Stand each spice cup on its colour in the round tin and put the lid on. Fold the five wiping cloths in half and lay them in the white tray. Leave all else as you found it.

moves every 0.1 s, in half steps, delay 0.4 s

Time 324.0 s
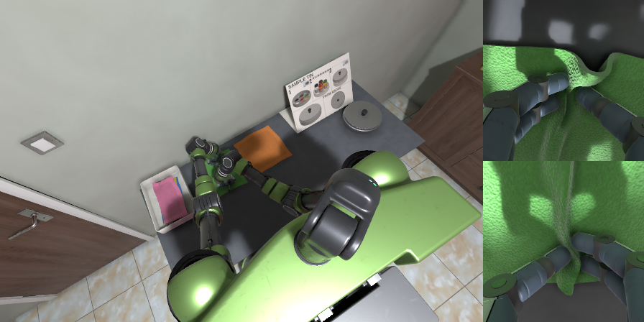C563 R446796366501600501587499550003t500498644i512516646m488521646e530744322 L428796403493600503586504550010t500520645i512496647m488491648e443719312

Lt500494498
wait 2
Rt500510495i500490497m500492498 Lt500489496i500508497m500511496
Rt500515492i500486495m500487496 Lt500483493i500512494m500515493
R502494498t500515491i500485494 L500492498m500515493
R503486496 L500484498
R503480496m500488496 L500478498i500512494m500514493
R501476496502500502500i500486495 L500474498t500483493
R500474498 L502472498
R500474498 L503472496502500498500
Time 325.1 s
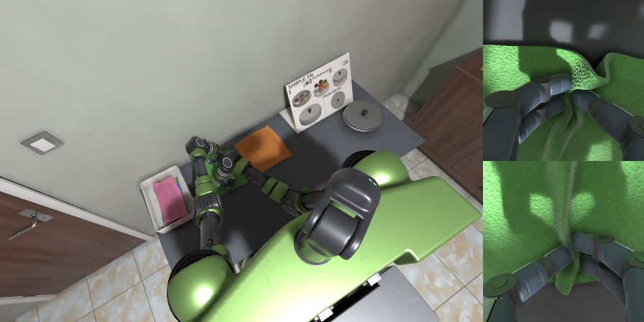C563 R446796366501600501587499550001t500499644i512515646m488519646e530744322 L428796402493600503587504550001t500516644i512499645m488496646e443720312

R502470498502500502500 L501470496
R500466498 L499468496
R501460496501498504500 L498458498504498501500
R501452496503498505500 L499450496506498501500
R501446494503498505500 L499446496
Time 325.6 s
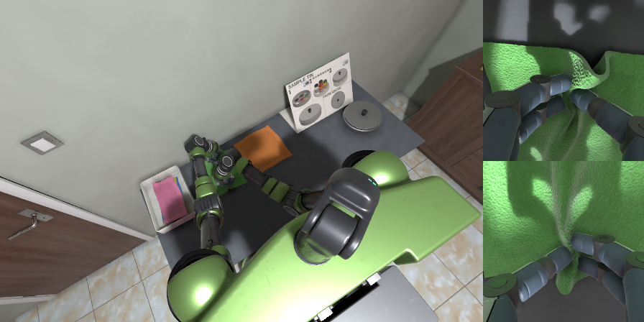C563 R446791366500600502587500550001t500499643i512515646m488518645e531744322 L428791402494600503587504550001t500516644i512499645m488496646e443721310

R501444494503500505500 L499444494506500499500
R499444496503500505500 L499442496506500499500
R499444496503500507500 L497444493506500499500
R495442493503500507500 L493442493506498501500
R493442491505498507500 L489442490506498501500
